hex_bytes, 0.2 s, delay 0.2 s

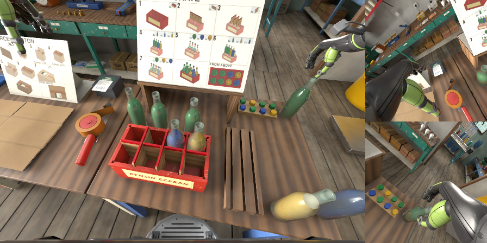R 473 325 493, 0 100 0, 7 0 100, 42, tips 15 18 124, 24 75 126, 7 76 125, -10 40 66, -21 39 59. L -386 184 424, 0 100 0, 1 0 -100, 96, tips 15 12 123, 21 -106 124, 4 -106 125, -13 -107 122, -28 -104 102. Base. Head 0 52. Camera 600, 0 79 62, 100 0 0

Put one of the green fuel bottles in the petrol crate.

75585786A8047FA81A8F7800800800800800800800800800800800800800800800800800800800800800000800800800800800800800800800800800800800800800800800800800800
